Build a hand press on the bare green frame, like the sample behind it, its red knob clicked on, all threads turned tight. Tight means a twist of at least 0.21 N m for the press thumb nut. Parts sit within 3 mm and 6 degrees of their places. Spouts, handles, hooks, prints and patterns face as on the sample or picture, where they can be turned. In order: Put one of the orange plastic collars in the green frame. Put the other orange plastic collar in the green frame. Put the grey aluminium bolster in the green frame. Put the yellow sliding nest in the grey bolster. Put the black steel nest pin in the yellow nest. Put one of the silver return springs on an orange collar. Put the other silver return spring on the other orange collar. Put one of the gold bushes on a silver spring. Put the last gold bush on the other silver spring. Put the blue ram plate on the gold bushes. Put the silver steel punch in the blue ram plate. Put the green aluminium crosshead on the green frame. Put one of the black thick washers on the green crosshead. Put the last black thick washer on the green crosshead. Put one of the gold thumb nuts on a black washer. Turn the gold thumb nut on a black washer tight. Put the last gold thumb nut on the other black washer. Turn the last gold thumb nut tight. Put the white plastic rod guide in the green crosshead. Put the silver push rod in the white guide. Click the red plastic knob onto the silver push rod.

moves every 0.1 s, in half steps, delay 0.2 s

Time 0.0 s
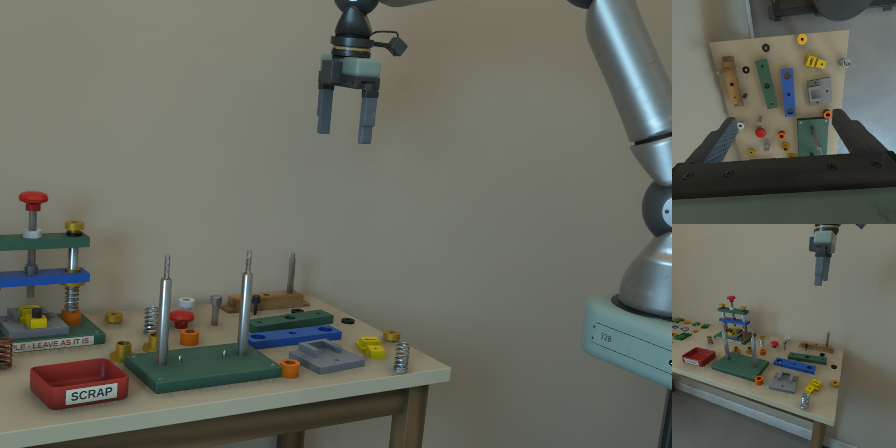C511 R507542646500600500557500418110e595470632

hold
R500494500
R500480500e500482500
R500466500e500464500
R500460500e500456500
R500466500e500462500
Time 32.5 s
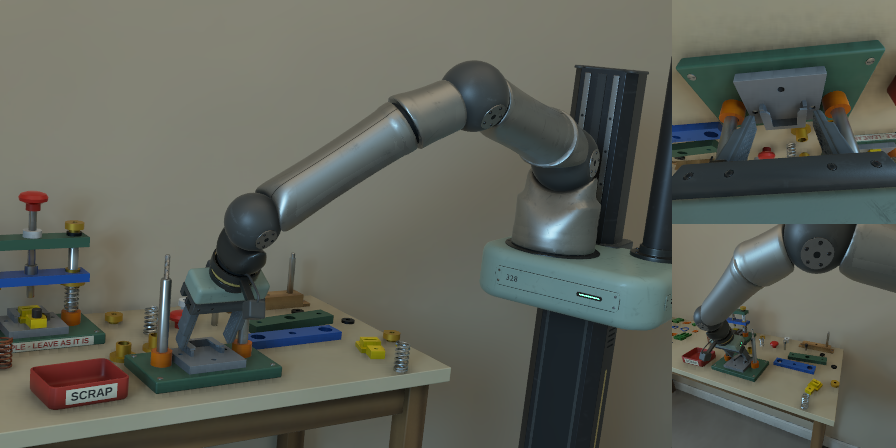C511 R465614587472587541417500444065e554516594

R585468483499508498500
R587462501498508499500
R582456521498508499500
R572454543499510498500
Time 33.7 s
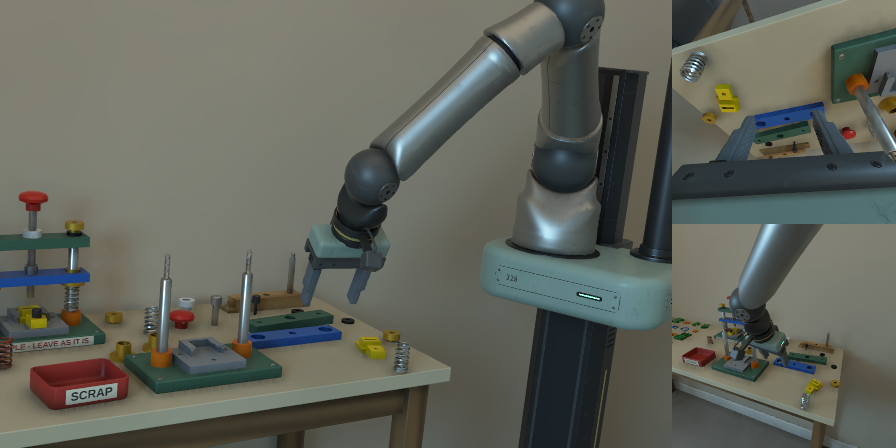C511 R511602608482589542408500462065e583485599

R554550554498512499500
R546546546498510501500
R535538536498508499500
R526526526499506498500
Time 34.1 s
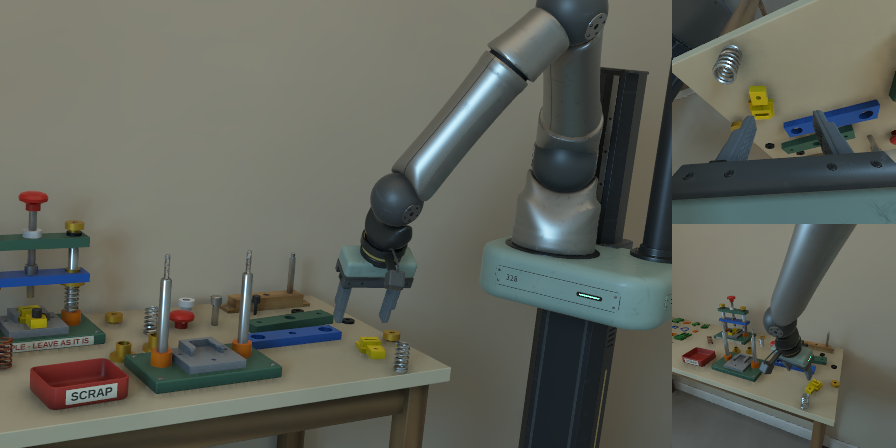C511 R523613620487590541404500471065e582486598

R516518514500504500500
R508508506
hold
hold
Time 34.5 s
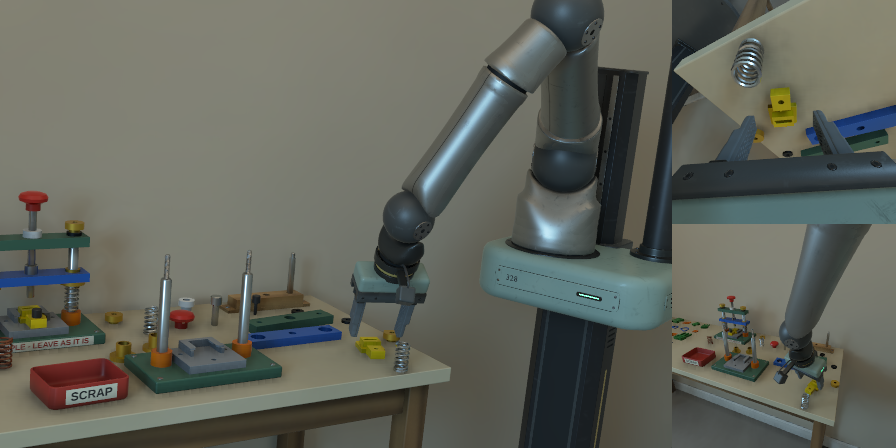C511 R528618625489590541403500474065e581487597

hold
hold
hold
R499518498499500498478
R499534498
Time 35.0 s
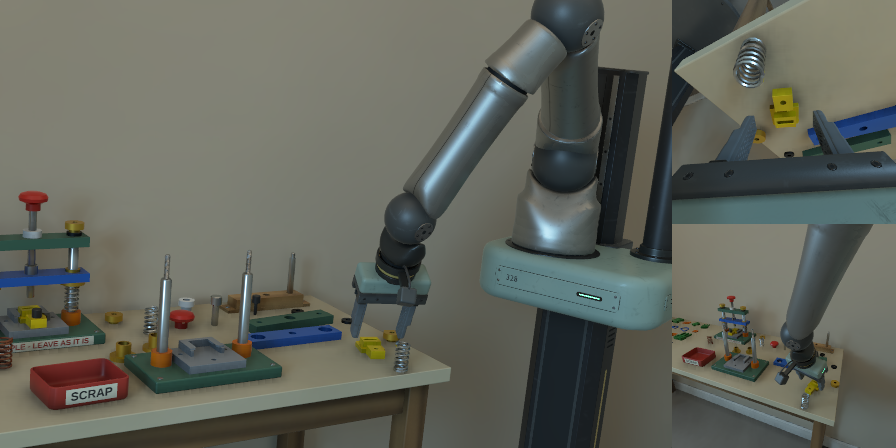C511 R528618625489590541403500474065e581487597

R498536501
R500528500
R500516500
hold
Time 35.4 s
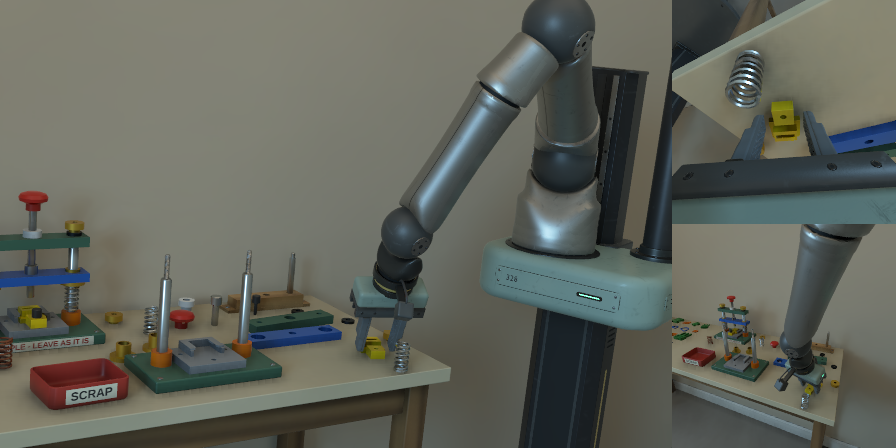C511 R528625625490591541403501474043e577492595

hold
R500500500499500502460
R500500500499500502460
R500500500500500500471
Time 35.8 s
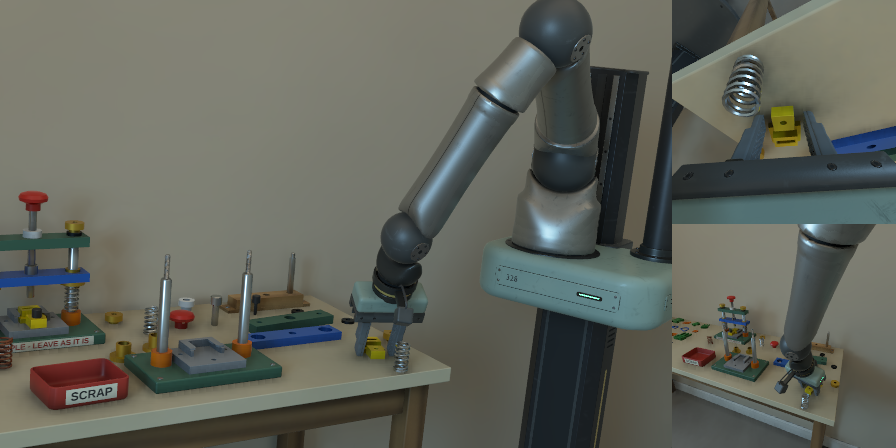C511 R528625625489591541403500474029e577493594

hold
hold
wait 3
R496486493
R489470484e509478512
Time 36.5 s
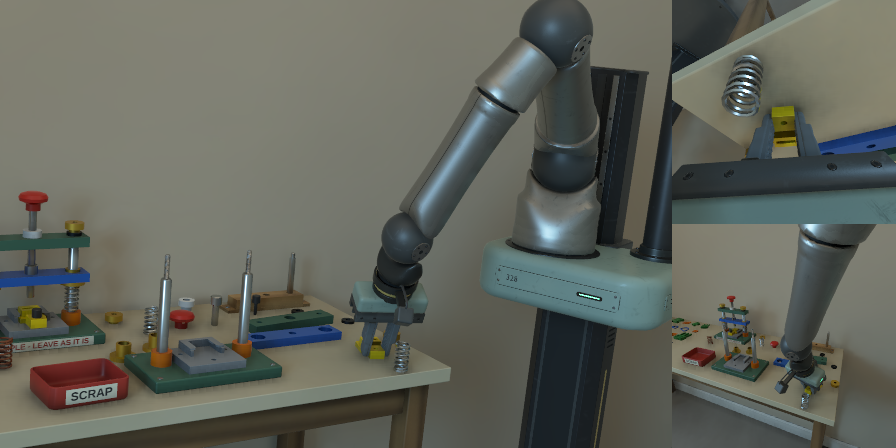C511 R528625625489591541403500474023e577493594

R474458466500498500500e510478514
R457456448500496500500e508486508
R445458434500494500500e502496501
R441464429500492500500e495504497
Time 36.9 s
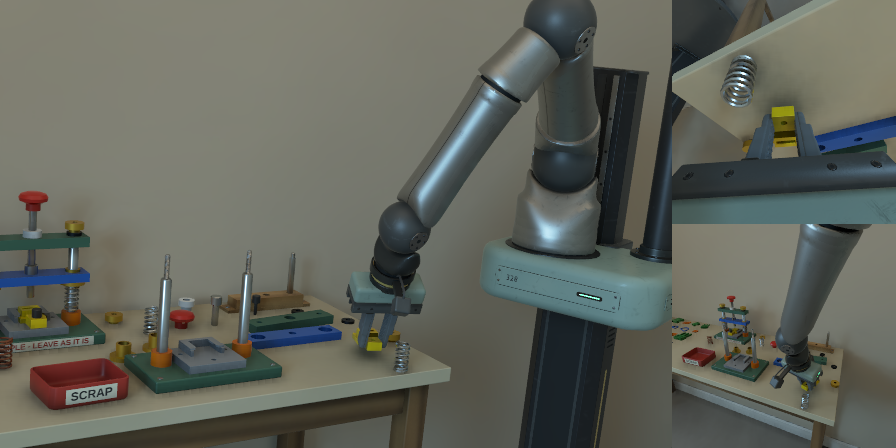C511 R524619619489591540404500473023e579489597

R436472426501490502500e486514494
R432480425501486502500
R430488426500484500500
R430494426500484500500
